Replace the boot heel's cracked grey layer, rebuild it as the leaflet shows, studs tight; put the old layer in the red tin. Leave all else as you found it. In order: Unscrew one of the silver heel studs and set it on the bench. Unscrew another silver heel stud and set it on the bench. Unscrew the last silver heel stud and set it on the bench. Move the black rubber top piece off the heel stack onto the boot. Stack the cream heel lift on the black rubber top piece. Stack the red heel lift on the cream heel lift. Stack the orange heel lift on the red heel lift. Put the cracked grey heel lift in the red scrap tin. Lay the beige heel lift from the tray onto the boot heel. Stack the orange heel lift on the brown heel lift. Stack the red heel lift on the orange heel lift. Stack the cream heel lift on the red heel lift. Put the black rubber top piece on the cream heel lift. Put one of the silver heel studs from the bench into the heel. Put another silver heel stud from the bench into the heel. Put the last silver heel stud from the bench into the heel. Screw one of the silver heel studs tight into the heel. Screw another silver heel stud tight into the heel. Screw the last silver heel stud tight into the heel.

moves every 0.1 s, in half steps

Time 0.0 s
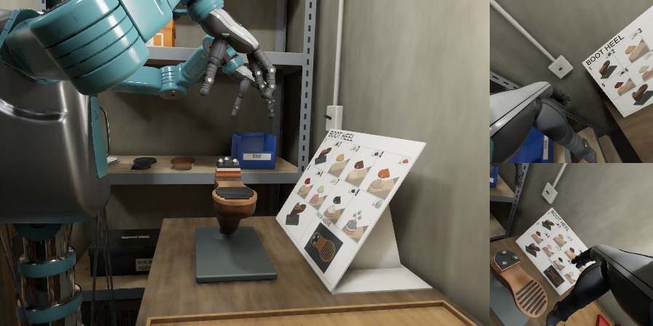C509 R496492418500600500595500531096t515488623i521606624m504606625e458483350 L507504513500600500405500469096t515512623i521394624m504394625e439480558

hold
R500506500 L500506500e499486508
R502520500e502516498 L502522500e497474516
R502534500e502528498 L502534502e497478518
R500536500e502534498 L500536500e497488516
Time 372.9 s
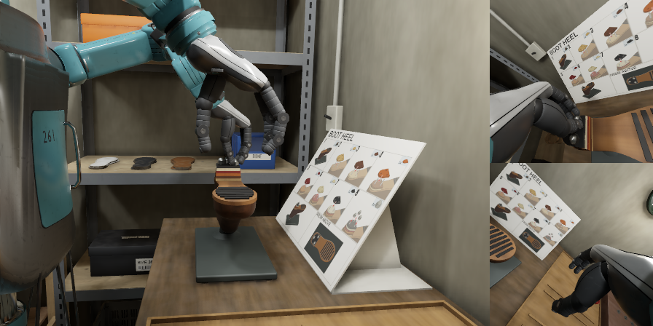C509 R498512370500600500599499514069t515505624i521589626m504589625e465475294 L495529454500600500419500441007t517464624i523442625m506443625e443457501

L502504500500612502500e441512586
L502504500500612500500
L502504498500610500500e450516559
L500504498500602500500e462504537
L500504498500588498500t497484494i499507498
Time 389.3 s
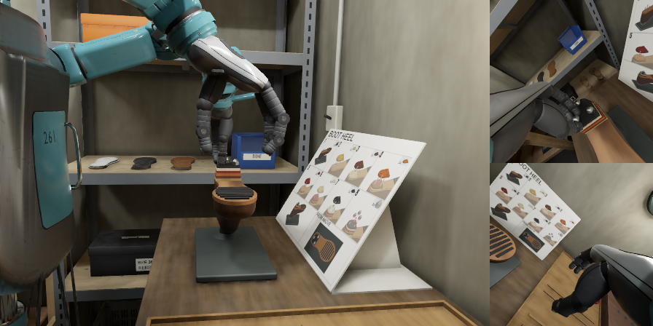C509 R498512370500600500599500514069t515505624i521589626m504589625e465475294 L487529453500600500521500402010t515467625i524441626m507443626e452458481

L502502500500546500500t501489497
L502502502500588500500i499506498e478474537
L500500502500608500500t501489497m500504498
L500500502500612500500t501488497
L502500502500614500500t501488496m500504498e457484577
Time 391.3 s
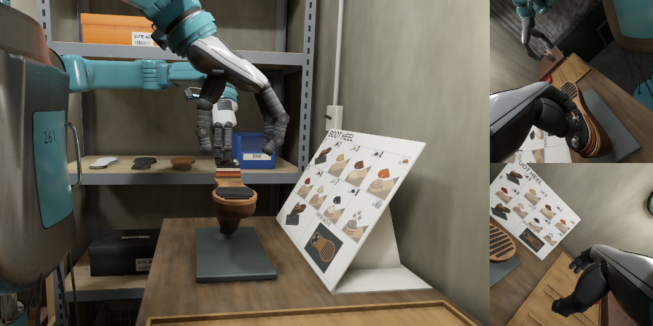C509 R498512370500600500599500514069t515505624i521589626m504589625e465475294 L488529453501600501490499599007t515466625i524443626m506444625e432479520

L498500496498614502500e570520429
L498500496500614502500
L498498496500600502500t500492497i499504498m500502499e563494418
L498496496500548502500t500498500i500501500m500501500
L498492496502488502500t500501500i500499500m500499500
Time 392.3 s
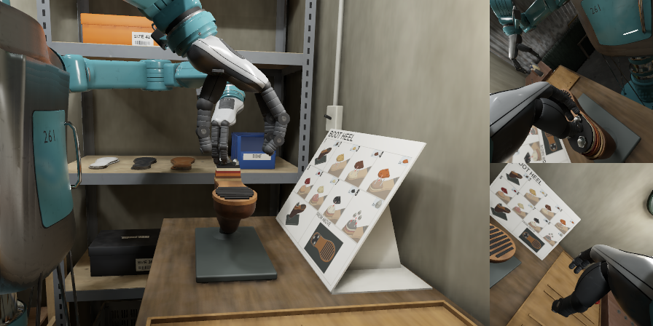C509 R498512370500600500599500514069t515505624i521589626m504589625e465474294 L488528452500600501495499600015t515470625i524438626m506440625e434477519

L500498500498400500500t500502499m500496500e448448535
L498498500498410500500t501500500
L498500500498420500500
L500500500500424500500t500499500
L498502500500424500500t500499500e502490496
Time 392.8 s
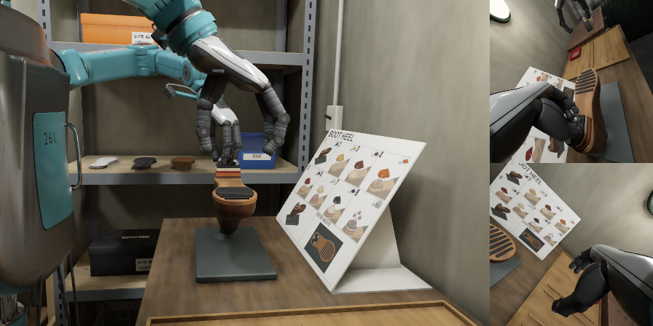C509 R498512370500600500599500514069t515505624i521589626m504589625e465475294 L487528452500600501425499566020t515471624i524436626m506436625e425465523

L500500500500422500500e514522497
L502500502500414500500
L502500500500404500500
L504500502500396498500
L502500502500394498500
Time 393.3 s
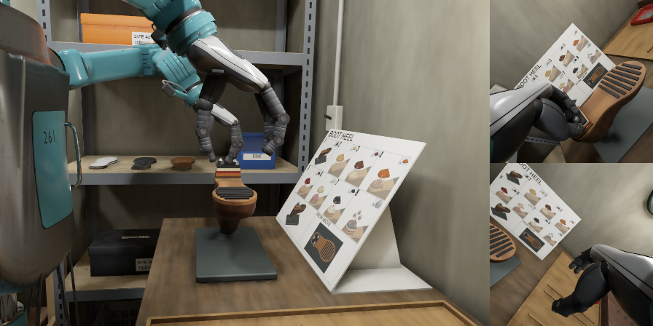C509 R498512370500600500599500514069t515505624i521589626m504589625e465475294 L487528452499600500400499500019t515471624i523436626m506436625e433466517

L500500500500394500500e565476418
L500500500502394502500
L500500500502394502500e552480410
L498502500502394502500e538458405
L498500500502394500500e528456408
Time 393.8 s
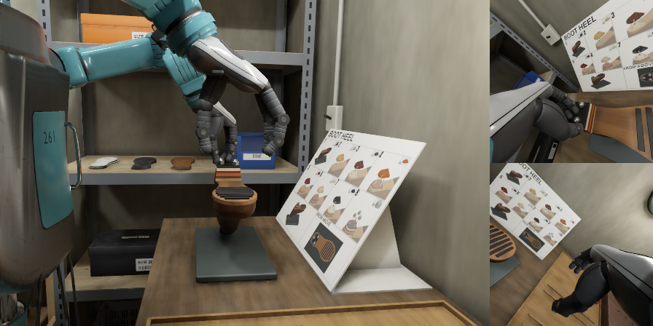C509 R498512370500600500599500514069t515505624i521589626m504589625e465475294 L487528453500600500451499413019t515471624i523436626m506436625e448460495

L498498500502394500500e525484424
L498502498500408500500t500495500i500506500m500504501e520502445
L500508500500436500500e514506463
L502508500500464500500t500495500i500507500m500505500e507500478
L500504500t500500499i500507500m500506500
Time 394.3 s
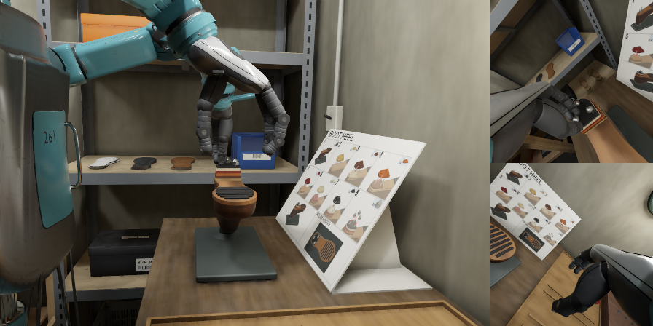C509 R498512370500600500599500514069t515505624i521589626m504589625e465475294 L487529453500600500519500402012t515468625i524441626m506440626e452458481

Lt500500499i500502499m500506499
L500502500500500500500m500506500
Lt500498500i499505499m500501500
Lt501493499i499507499m500501499
L500500498500506500500t501489497i499509498m500503497
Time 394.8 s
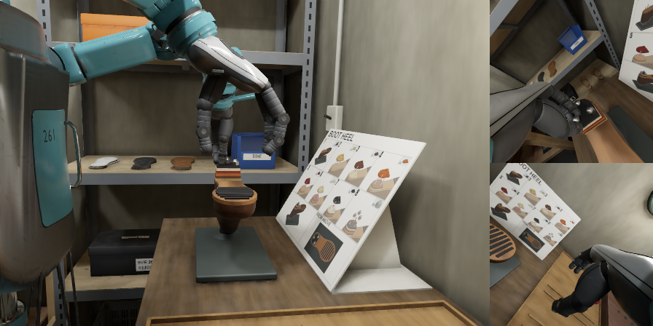C509 R498512370500600500599500514069t515505624i521589626m504589625e465474294 L487529453500600500521500402009t515468624i524443627m506444626e452458481

L500502500500542500500t501489497m500505497
L500502500500584500500i498508497
L502502500498608500500e471474552
L502502500498614500500
L502500498500614500500
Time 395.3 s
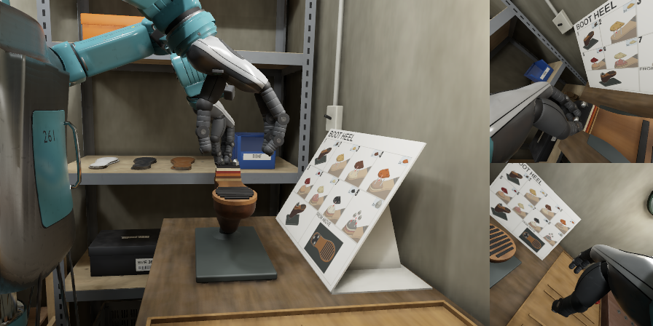C509 R498512370500600500599500514069t515505624i521589626m504589625e465474294 L487529453500600500451500413007t515467624i524445626m506445625e446453491

L500500498500614500500e451494581
L500502498500612500500
L500502498498612502500e438510588
L500502498498610502500
L498502498500608500500
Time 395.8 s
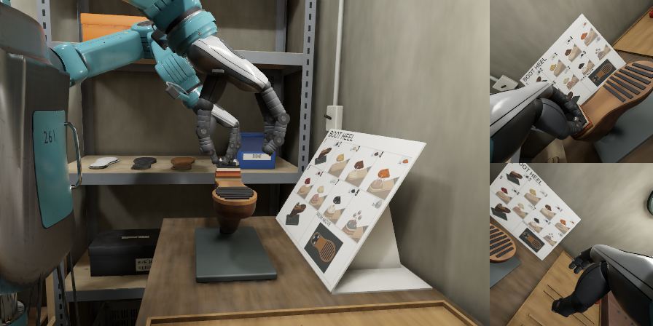C509 R498512370500600500599500514069t515505624i521589626m504589625e465475294 L488529453500600500400500497007t515467624i524445626m506445625e432454513

L498502498500594500500e457504541
L498502496498578502500
L500502496498570502500
L500502498500568502500e495534520
L500502498500566502500e506568524
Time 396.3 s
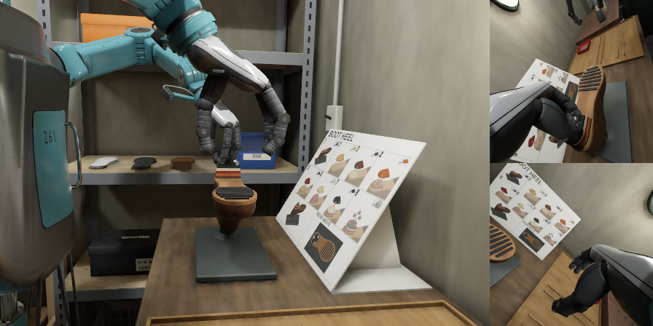C509 R498512370500600500599500514069t515505624i521589626m504589625e465475294 L488529452500600500420500560007t515467624i524445626m506445625e425458521

L500502498500568502500e511584521
L498500498500574500500e519588509
L498500500500588500500e533582490
L498502500500600500500
L498502500500610500500
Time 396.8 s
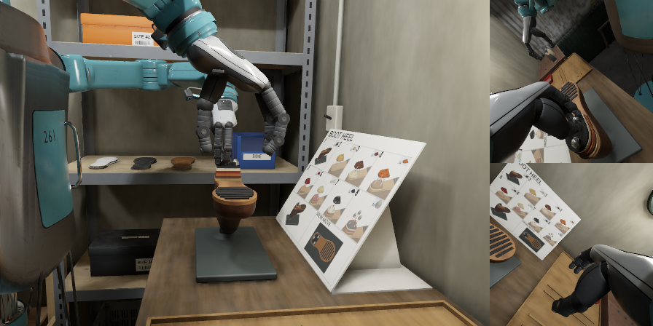C509 R498512370500600500599500514069t515505624i521589626m504589625e465474294 L487529452500600500488500599007t515467624i524445626m506445625e432479520

L498500498500614500500
L500500500500614500500e569506419
L500500500500602500500t501492498i499505499m500502499e563490418
L500496498502552500500t500497500i500502500m500501500
L500492500504492500500t500501500i500499500m500499500
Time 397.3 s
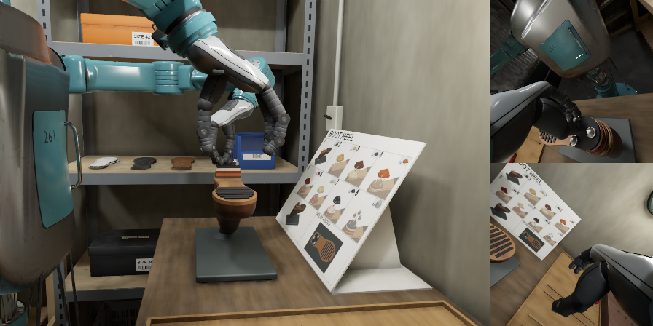C509 R498512370500600500599500514069t515505624i521589626m504589625e465474294 L487529452499600499567501574008t516468625i525444627m506445625e447481504

L500494502504440498500m500498500e465488548
L500498500502408498500t500501499i499498499m500497500
L500500500500396500500t500502500i499497500m500497500
L502500502500394500500t500505500i500493500m500493500e434476564
L502500502500396498500t500504500i500493500
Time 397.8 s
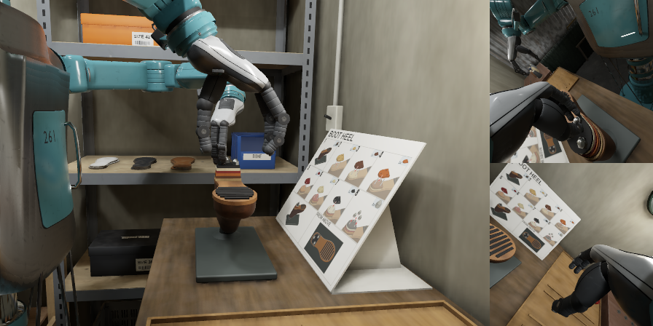C509 R498512370500600500599500514069t515505624i521589626m504589625e465475294 L487528452499600501498499600016t515471625i524440626m506440625e434478519

L500498500500398498500t500501500e446450538
L500500500498408498500t500498500
L500498500498418498500t500497500e472442506
L500498500500424500500e486454499
L498500500500424500500e500492498
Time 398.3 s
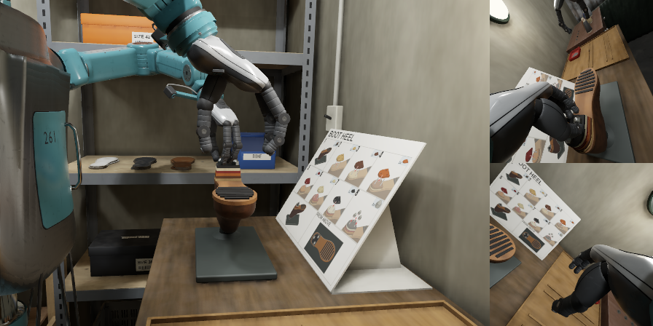C509 R498512370500600500599500514069t515505624i521589626m504589625e465474294 L487528452500600501426499567020t515471624i524436626m506436625e425465523

L500502500500422500500e514524497
L502500502500416500500
L502498500500406498500
L502500502500396498500
L502502502500394498500
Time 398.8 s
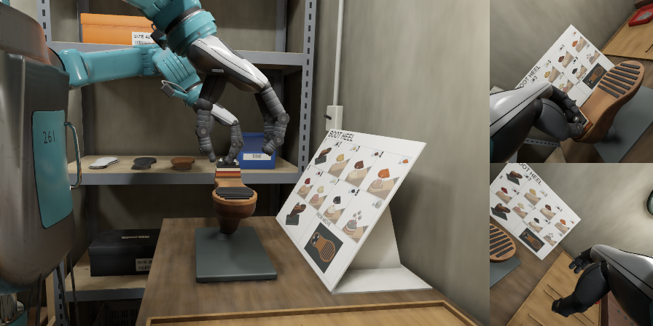C509 R498512370500600500599500514069t515505624i521589626m504589625e465475294 L487528452500600500400500492019t515471624i524436626m506437625e433466517

L502500502500394500500e565480420
L500500500500394500500e560478412
L498500500502394500500e552480412
L498502500502394502500i500499500e540466409
L500500500500394502500e530460408
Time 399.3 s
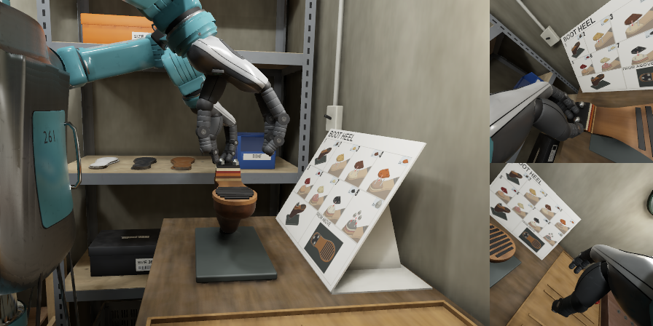C509 R498512370500600500599500514069t515505624i521589626m504589625e465475294 L487528453500600500450500414019t515471624i524436626m506436625e447461495

L498500498500394502500e525480422
L498500498500406500500t500495500i500506500m500504501e520498443
L500506500500434500500m500504500e514502461
L500508500500462500500t500495500i500507500m500505500
L500504500500484500500t501500500i500507500m500506500
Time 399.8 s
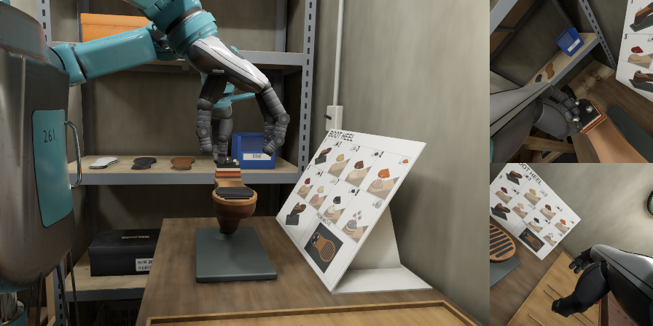C509 R498512370500600500599500514069t515505624i521589626m504589625e465474294 L487529452500600500519500402011t515467625i524441626m506440625e452458482

Li500502500
Li499501499m500506500
Lt500494499i499505499m500501499
L500502498500522500500t501490497i499507498m500502498e496492502
L502502500500564500500t501486496i499509497m500503497
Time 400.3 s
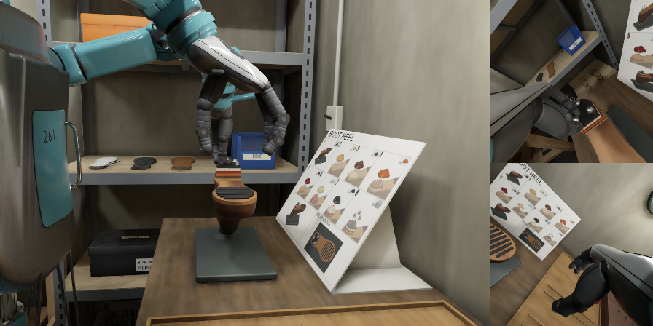C509 R498512370500600500599500514069t515505624i521589626m504589625e465475294 L487529453500600500515500401009t515467625i524443627m506444626e452458482

L502502500500598500500t501488496i498508497e475472544
L502502500500612500500
L502502500500614500500t501489497m499504498
L502502500498612500500e453488581
L502502500498612500500
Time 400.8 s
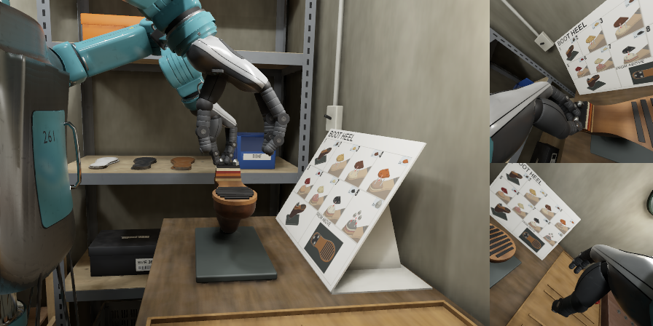C509 R498512370500600500599500514069t515505624i521589626m504589625e465475294 L487529453500600500427500432007t515467624i524444626m506444625e443453498

L500502498500612500500e440506592
L500502498500612502500
L500502498500610502500e439520576
L500502500498602502500e447510554
L500502498498586500500e464500530
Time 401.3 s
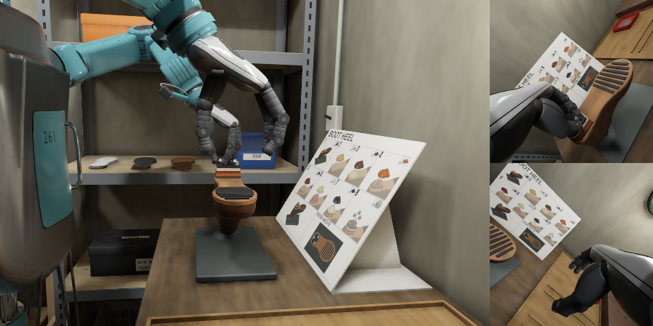C509 R498512370500600500599500514069t515505624i521589626m504589625e465475294 L487529453500600501403500525006t516466624i524443626m505446624e428455517

L500504496498572500500m501501499
L500504496500568502500e493522516
L500502498500568502500e501554522
L500502498500568502500e509576521
Re498500500 L500502498498568502500e515584515
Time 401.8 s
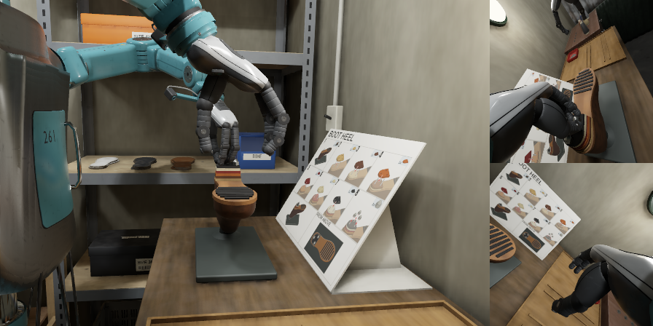C509 R498512370500600500599500514069t515505624i521589626m504589625e465475294 L488529452501600501438500578007t515467625i524444626m506444625e426465523

L500502498498578502500e526588500
L500502498500594502500
L498502498500606502500
L498502498500612502500t499488496m500503499
L498502498500614502500
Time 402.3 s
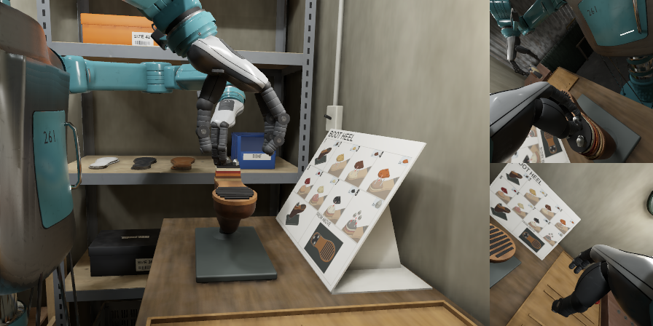C509 R498512370500600500599500514069t515505624i521589626m504589625e465475294 L487529452501600500518500598007t515467625i524444626m506444625e437481516

L498502498500616502500e569506413
L498498498500582502500t500494499i499503499m500502500
L498494498502522502500t501500500i499500500m500501500e517486477
L498494498502464502500t501501500i500499500m500499500
L500494498502424500500t500501500i500499500m500498499
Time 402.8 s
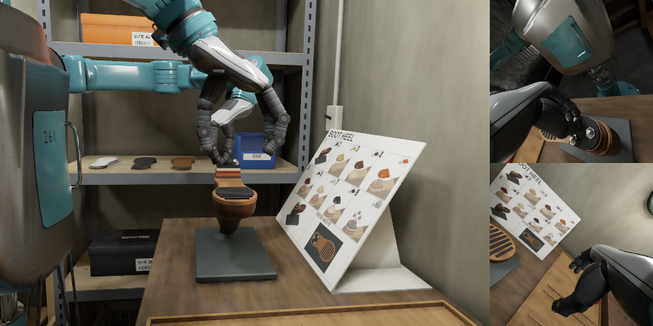C509 R498512370500600500599500514069t515505624i521589626m504589625e465475294 L487529452500600500558500581010t515468625i524442626m507443626e445480506

L500496500500402500500t500501499i500498499m500497499e441488572
L500498502500394500500t500502500i500497500m500497500
L498500500500394500500t501504500i500493500m500494501
L500498500498398500500t500502500e443460544
L500498500498404500500i500497499
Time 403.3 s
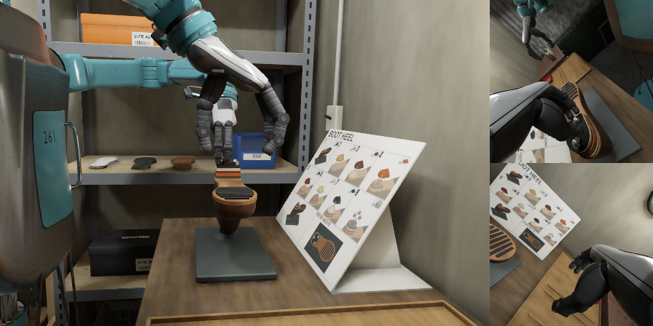C509 R498512370500600500599500514069t515505624i521589626m504589625e465475294 L487528452500600501479499598019t515472625i524437626m507438625e429474522

L500498500498414500500t500499500e465442514
L500500500498422500500
L498500500500424500500e494472496
L498500500500422500500
L502500500500420500500
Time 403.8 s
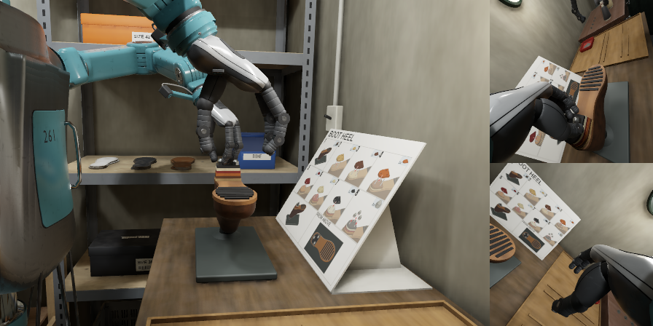C509 R498512370500600500599500514069t515505624i521589626m504589625e465474294 L487528452499600500413499550020t515471625i524436625m507436626e425464523

L502500500500410500500
L502500500500400498500
L502500504500394498500
L502502502500394500500m500498500e565482422
L500500500500394500500m500499500
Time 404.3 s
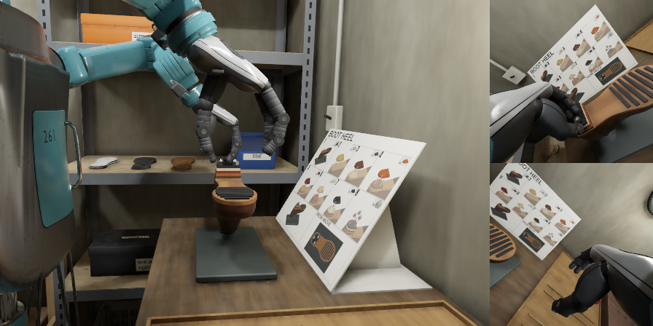C509 R498512370500600500599500514069t515505624i521589626m504589625e465475294 L487528453500600499407500464020t515471625i524436625m507436625e438461510

L500498500502394500500
L500500500502394502500e551498417
L498502500500394502500e538480411
L498502498500394502500e529482420
L498500498500398500500t500497500i500501500m500502500e521486428
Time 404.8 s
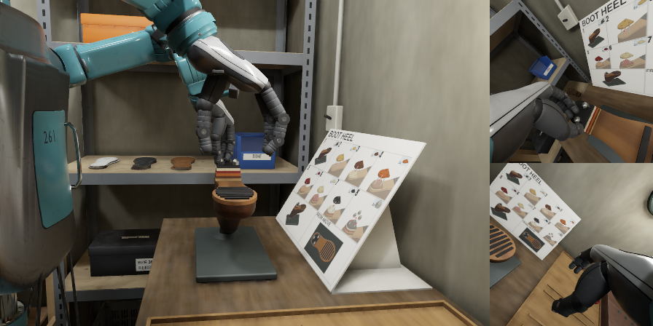C509 R498512370500600500599500514069t515505624i521589626m504589625e465475294 L487528453500600500477500403020t515471625i524436625m507436625e449458489

L498504500502420500500t500494500i500504501m500505500
L500506500502448500500t500494500m500505500e510504471
L500506500500474500500t500494500i500505500m500505500
Lt500500499i500507500m500505500
Li500505500m500505500
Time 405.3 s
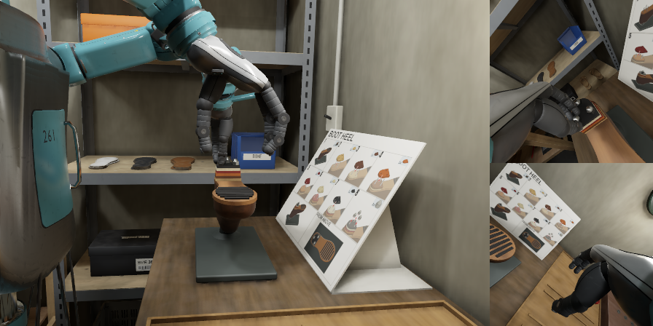C509 R498512370500600500599500514069t515505624i521589626m504589625e465474294 L487529452500600500520500402010t515467625i525441626m507442626e452458481

L500502502500500500500t501495499i499502499m500501499
Lt501489498i499502498m500501498
L500502498500506500500t502485496i499503498m499502498
L500502500500542500500t502485496i499505498m499504498
L502502502498584500500t502487496
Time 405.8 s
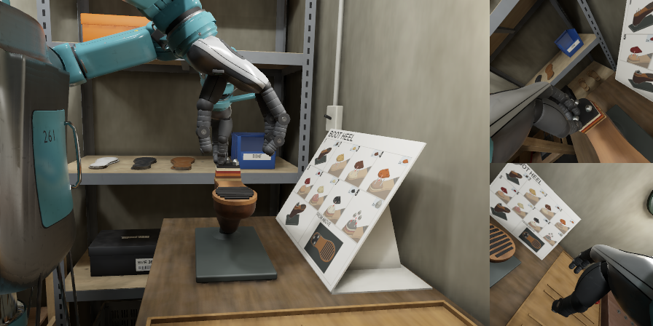C509 R498512370500600500599500514069t515505624i521589626m504589625e465475294 L487529452500600500508500400008t515465624i524441626m506443625e451457483

L502502504498608500500e471474552
L502502504500614500500
L502502502500614500500
L502502502500614500500t499488496e451494581
L502502502500614500500
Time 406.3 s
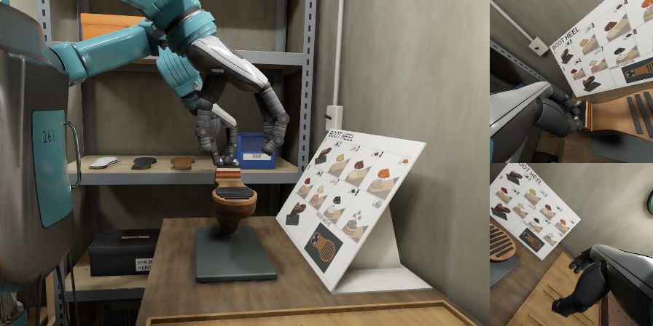C509 R498512370500600500599500514069t515505624i521589626m504589625e465475294 L487529453500600500420500440007t516465625i524442625m506444624e442453500

L502502500500614500500
L502502500500612500500e437518580
L502502498500610500500
L502502498498596500500e455502541
L502502496498580500500i499506498m501501499
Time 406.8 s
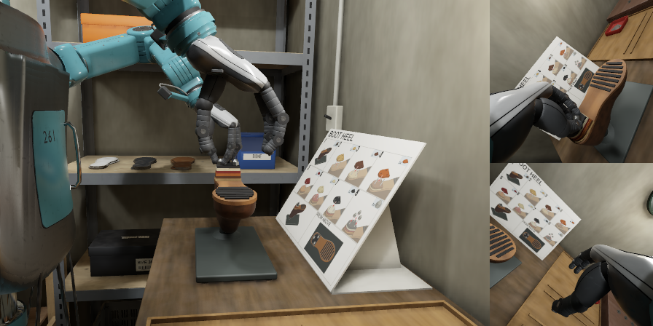C509 R498512370500600500599500514069t515505624i521589626m504589625e465475294 L487529453500600501405500532006t517465624i524441626m505445624e427456518

L502502496498572500500
L502502496498570502500t497489497i498507498e497536518
L502502496500570500500e507568522
L502502496500570500500i499504499m500503499e513588521
L502502498498576500500e521594509
